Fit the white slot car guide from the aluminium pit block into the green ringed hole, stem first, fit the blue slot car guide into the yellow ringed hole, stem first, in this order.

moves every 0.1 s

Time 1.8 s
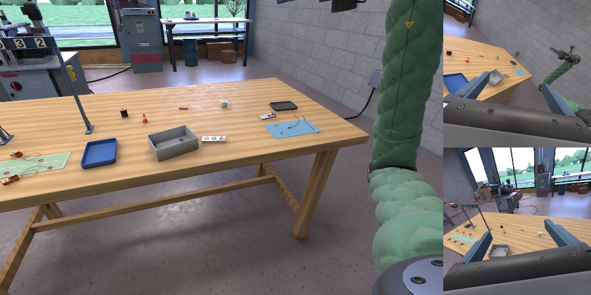C535 R540500391435518574574493567110e622605361 L401532327567510574572465440110e331629225

R500498498500500500460 L500499498
R498503500498503500460
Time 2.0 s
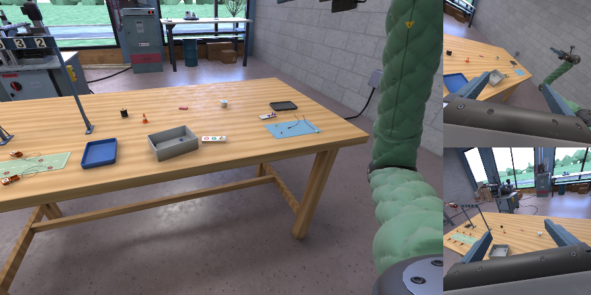C535 R540500392435519574574493566110e623605361 L401532327567510574572465440110e331629224

R494509502494508500460
R490516504489513499460 L499499499
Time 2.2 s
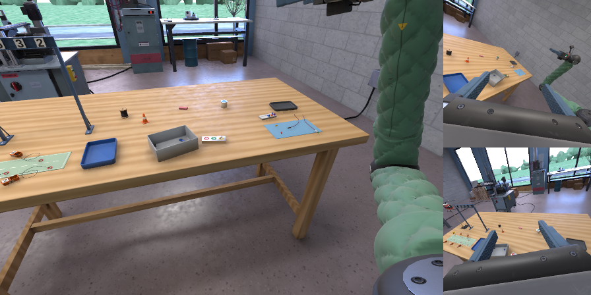C535 R538502392439521576577496563087e623603361 L401532327567510574572465440110e331629224

R487521505486517499460e512475502
R486524505485520499462e526460496
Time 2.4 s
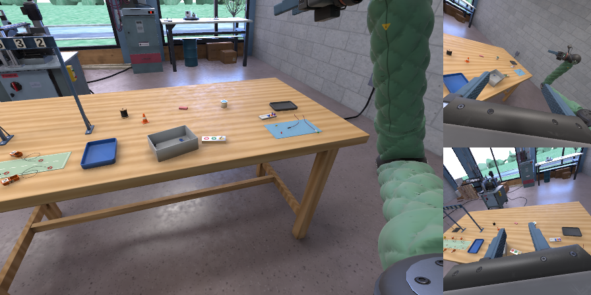C535 R535508394452532582587503550037e626598362 L401532327567510574572465440110e331629224

R486527505483521499500e527451496
R486532506482522499500e510455504
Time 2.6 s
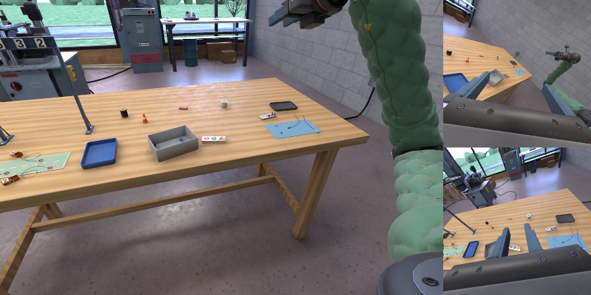C535 R532515396465543583593507535030e633587360 L401532327567510574572465440110e331629225

R481540507481523499500e495462512
R477547508481522499500e489469514
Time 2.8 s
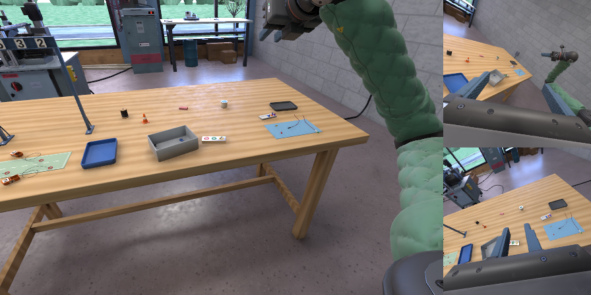C535 R528524398480554582598510517030e632579363 L401532327567510574572465440110e331629225

R475551507483520499500e489471512
R474553507486518500500e490474510
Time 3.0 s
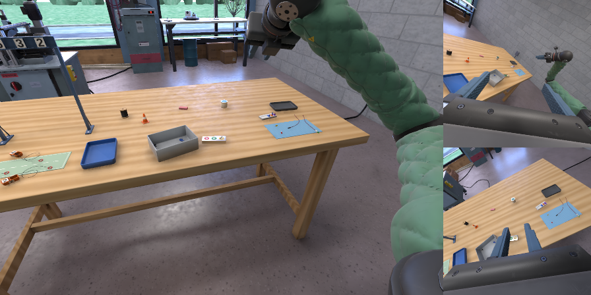C535 R523535399492564577599511502030e631572365 L401532327567510574572465440110e331629225

R474553507488515500500e490477509
R474554506488513500500e487480510
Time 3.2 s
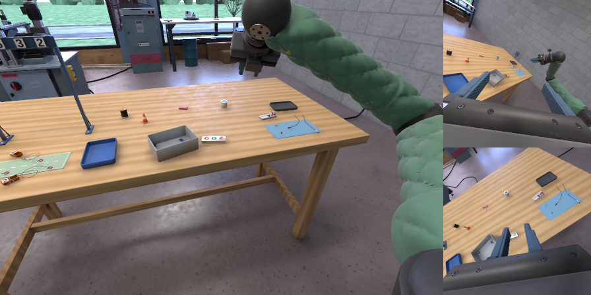C535 R517547401500570572599510490030e629567367 L401532327567510574572465440110e331629224

R474553506489512500500e485480511
R473555507490512500500e483478512
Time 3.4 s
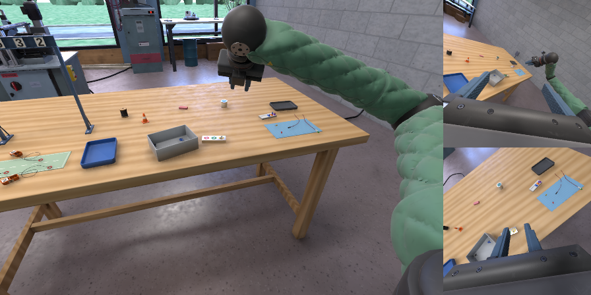C535 R512559403507575566597509479030e626562369 L401531327567510574572465440110e331629225

R473554507490511500500e480477513 Le502501499
R474553506490510500500e477477513 Le501501500
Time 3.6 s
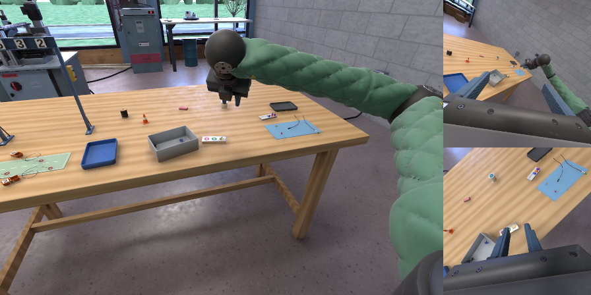C535 R506571405512579559595507471030e623558371 L401532327567510574572465440110e331629224

R474554506491510500500e471483515
R475550505491510500500e469491516
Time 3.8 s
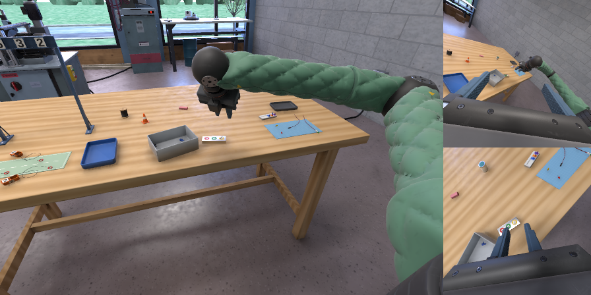C535 R500582406517583553593504463030e618553374 L401532327567510574572465440110e331629224

R478544504492509500500e471502515
R483535504494508500500
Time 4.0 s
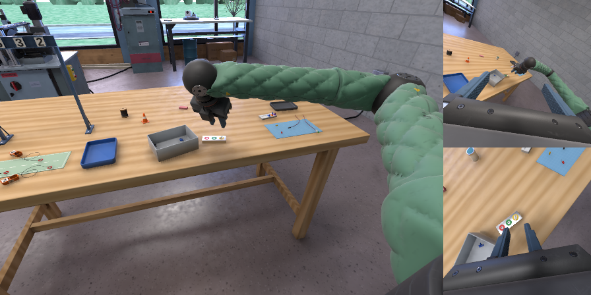C535 R496591407521586547590502457030e612552377 L401531327567510574572465440110e331628224

R486529503495506500500e477511511
R490519501496504500500e484501507 Le504502501
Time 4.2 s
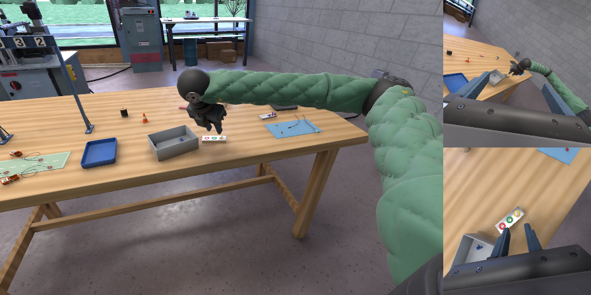C535 R494598408523587543588500453030e608555378 L401532327567510574572465440110e331630224

R494511500e491493504
R497505500499501500500e493497503
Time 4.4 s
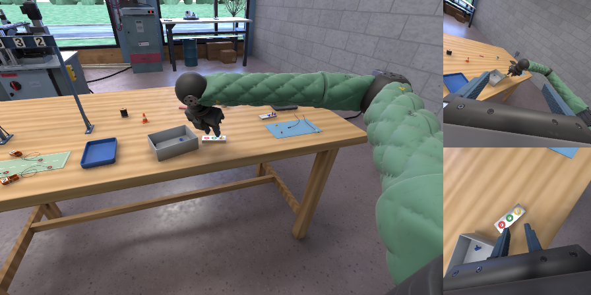C535 R492599409523588542588500452030e606552379 L401531327567510574572465440110e331629224

Re495498502
L501498499e502501500
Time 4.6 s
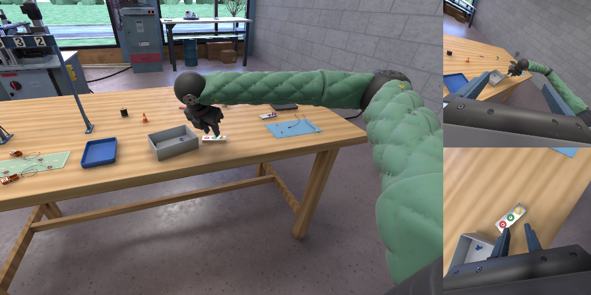C535 R492598409524588542588499452030e605550380 L401531327567510574572465440110e331628225

Re498503501
Le503500499
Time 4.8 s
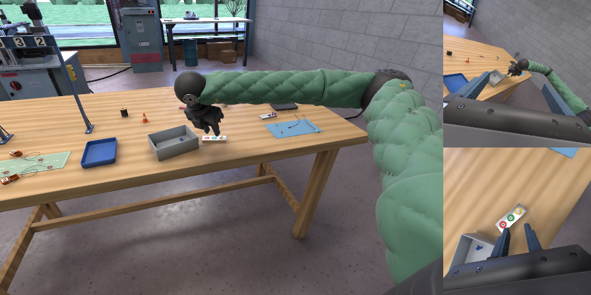C535 R492598409524588542588499452030e605550380 L401531327567510574572465440110e331628225

Re496507502
hold
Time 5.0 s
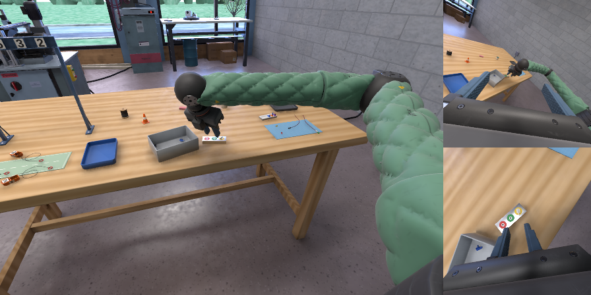C535 R492600409524588541588499452030e606552380 L402532327567510574572465440110e331629224

hold
hold
hold
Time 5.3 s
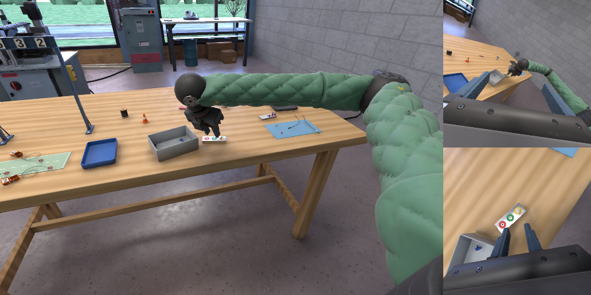C535 R492600409524588541588499452030e606553380 L401532327567510574572465440110e331629224

hold
R501497498
hold
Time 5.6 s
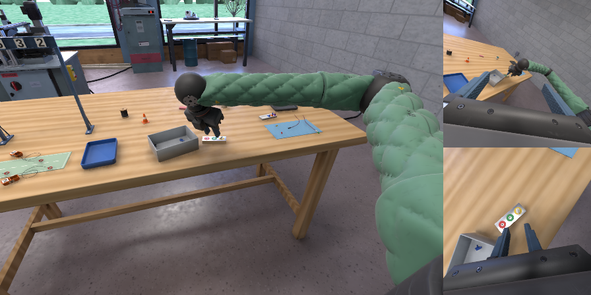C535 R492599408524588542588499452030e606552380 L401532327567510574572465440110e331629224

hold
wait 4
R504501504500500501492
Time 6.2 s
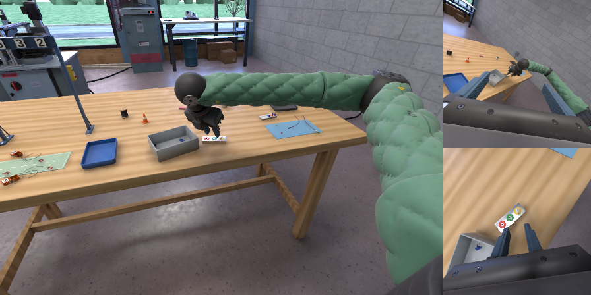C535 R492599408524588542588499452030e606552380 L401532327567510574572465440110e331629224

R508504510
R513506516
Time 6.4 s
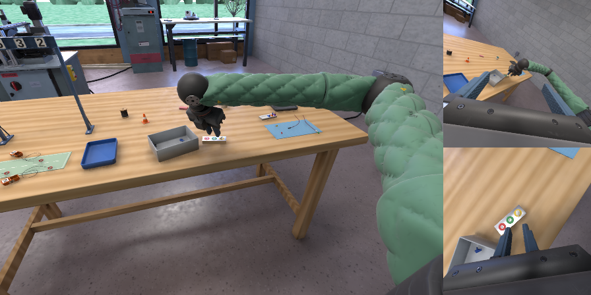C535 R494600410523588541588500452022e608553379 L401532327567510574572465440110e331629224

R515507518
R516508519
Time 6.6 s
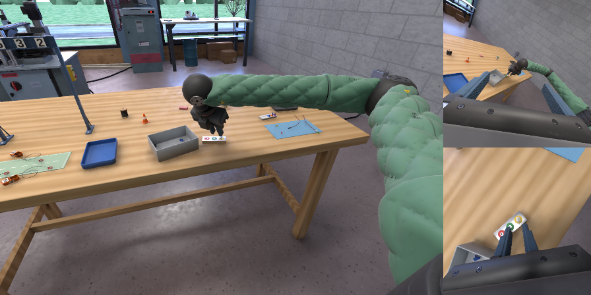C535 R497602414523588541588500452022e610554378 L401532327567510574572465440110e331629224

R513509516501499500500
R509510512
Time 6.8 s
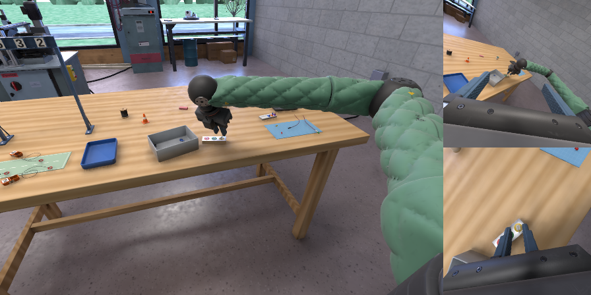C535 R500604418523588542588500452022e612555377 L401532327567510574572465440110e331629224

R505509507
R503506503
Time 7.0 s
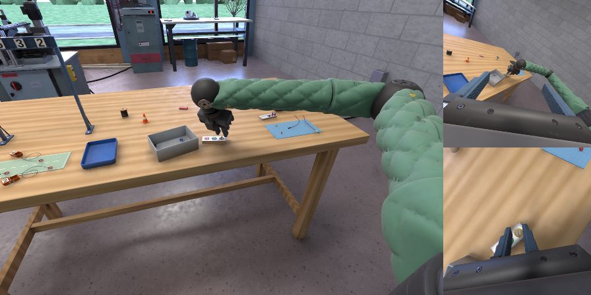C535 R501607420523588542588500452022e613556376 L401532327567510574572465440110e331629224

R501503500
hold
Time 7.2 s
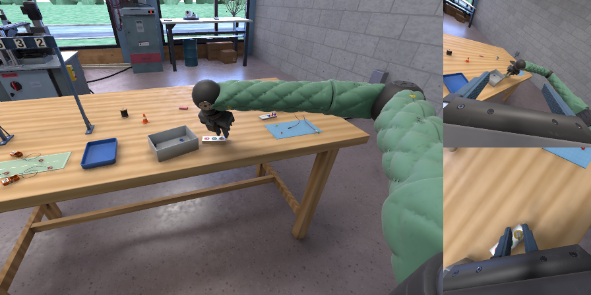C535 R501608420523588542588500452022e613557376 L401532327567510574572465440110e331629224

R500499499
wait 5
R500498499500500500478
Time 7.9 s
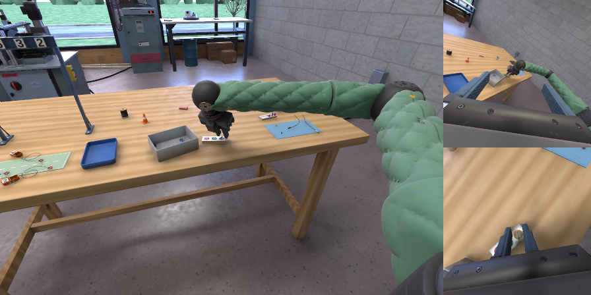C535 R501608420523588542588500452022e613557376 L401532327567510574572465440110e331629224

hold
hold
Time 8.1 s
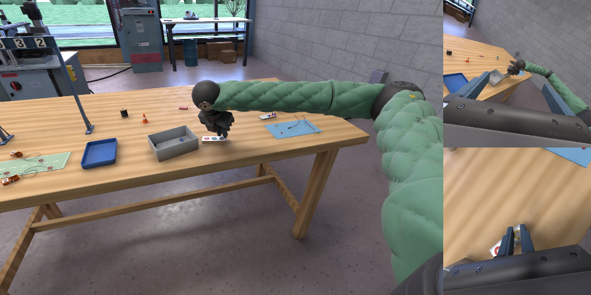C535 R501608420523588542588500452014e613557376 L401532327567510574572465440110e331629224

hold
hold
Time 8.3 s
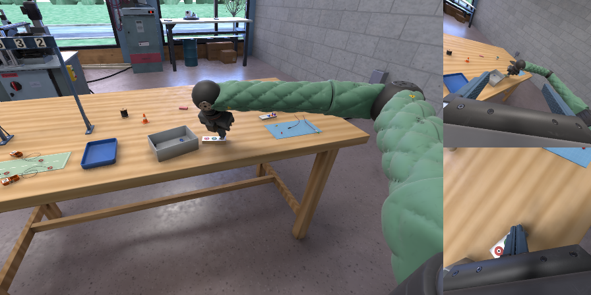C535 R501608420523588542588500452000e613557376 L401532327567510574572465440110e331629224

hold
R500495499
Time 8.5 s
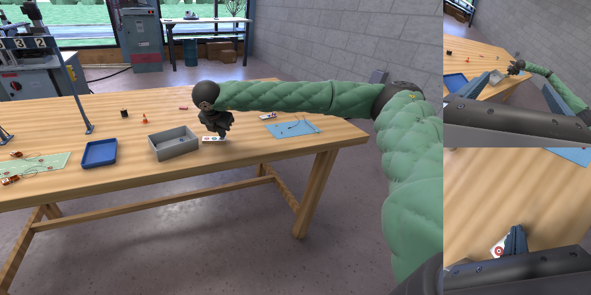C535 R501608420523588542588500452000e613557376 L401532327567510574572465440110e331629224

R500492499e495495502
R499489499
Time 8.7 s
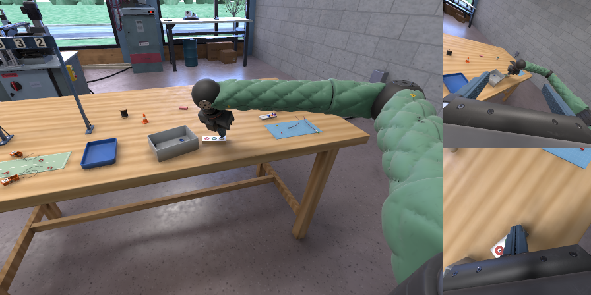C535 R501606420523588542588500452000e613555376 L401532327567510574572465440110e331629224

R497489499
R491491499
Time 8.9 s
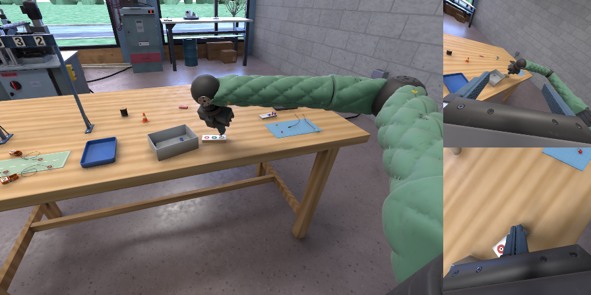C535 R500603420523588542588500452000e613553376 L401531327567510574572465440110e331628225

R488496499
R487498499
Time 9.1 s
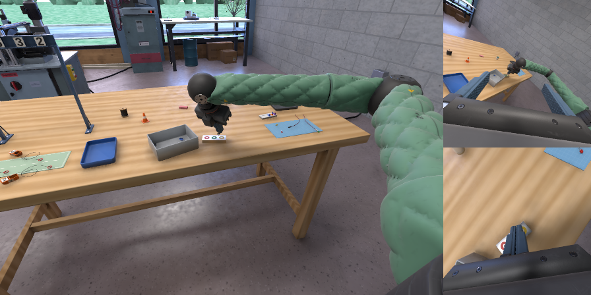C535 R498603420523588542588500452000e610553377 L401531327567510574572465440110e331629225

R488499499
R492501499
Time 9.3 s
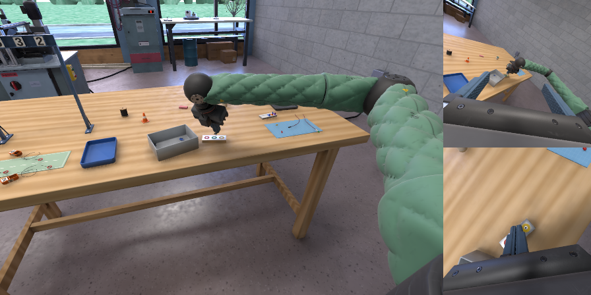C535 R495603420523588542588500452000e608553379 L401531327567510574572465440110e331629225

R496502499
R499502499
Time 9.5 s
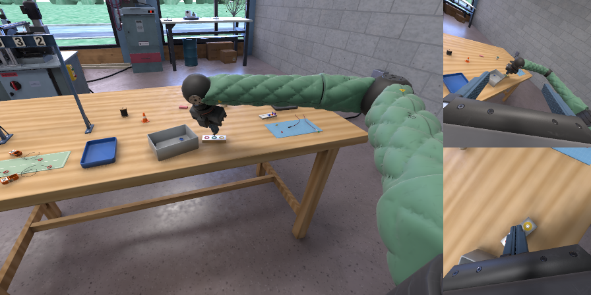C535 R494604420523588542588500452000e607554379 L401531327567510574572465440110e331628225

hold
R500500499
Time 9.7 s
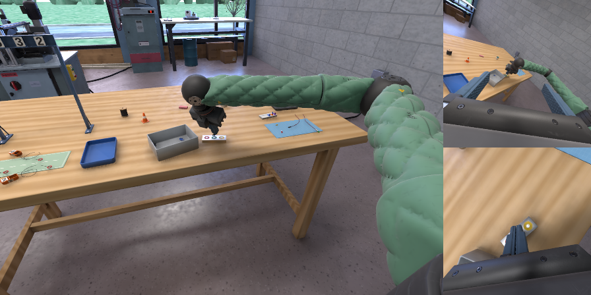C535 R494604420523588542588500452000e607554379 L401531327567510574572465440110e331628225

R500499499
hold
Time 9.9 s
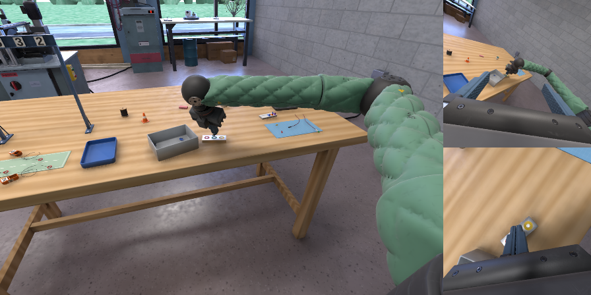C535 R494604420523588542588500452000e607554379 L401531327567510574572465440110e331628225

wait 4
R500499499
R500500499
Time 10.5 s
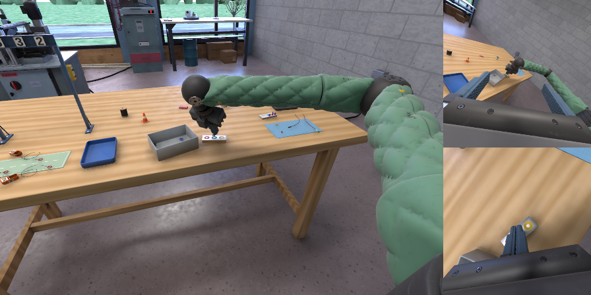C535 R494604420523588542588500452000e607554379 L401531327567510574572465440110e331628225

R500501499
R501501499
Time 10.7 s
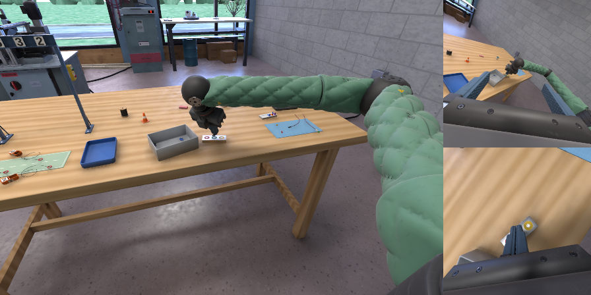C535 R494605420523588542588500452000e607554379 L401531327567510574572465440110e331628225

R501501499
hold
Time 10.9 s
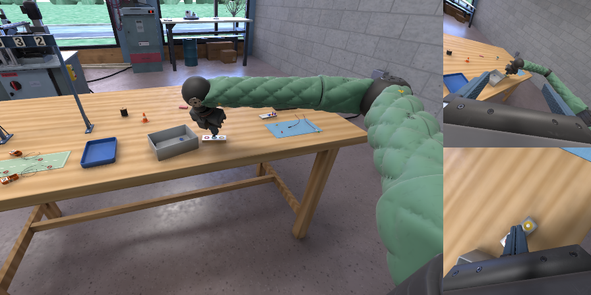C535 R494605420523588542588500452000e607554379 L401531327567510574572465440110e331628225

R500501499
R500503499
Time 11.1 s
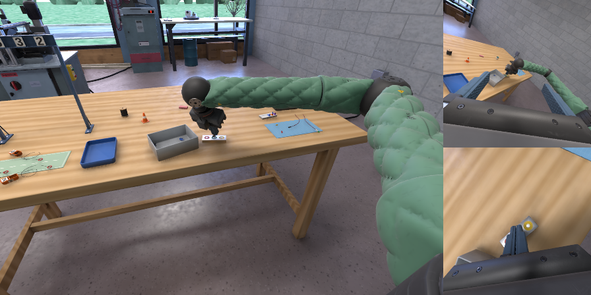C535 R494605420523588542588500452000e607555379 L401531327567510574572465440110e331629225

R500505499
hold
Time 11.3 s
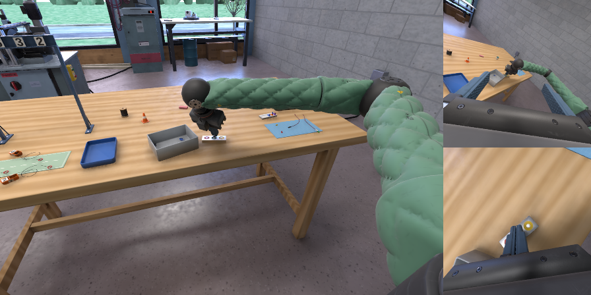C535 R494607420523588542588500452000e607555379 L401531327567510574572465440110e331629225

hold
hold
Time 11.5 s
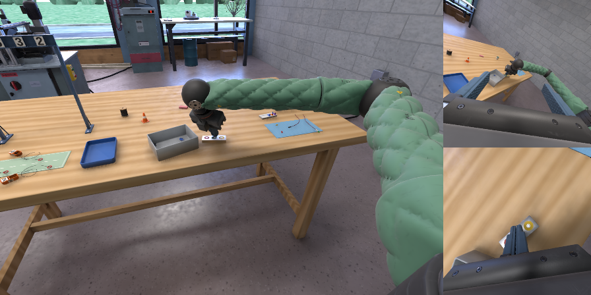C535 R494607420523588542588500452000e607555379 L401531327567510574572465440110e331629225

R501499499500500500532
hold
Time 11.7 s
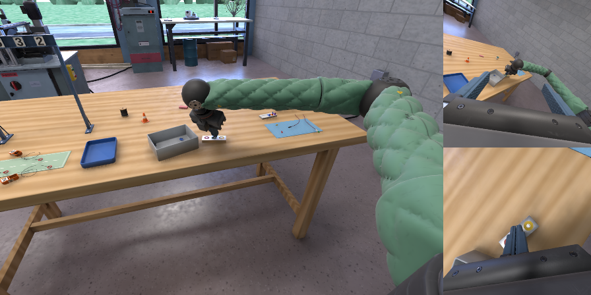C535 R494607420523588542588500452000e607555379 L401531327567510574572465440110e331629225

hold
hold
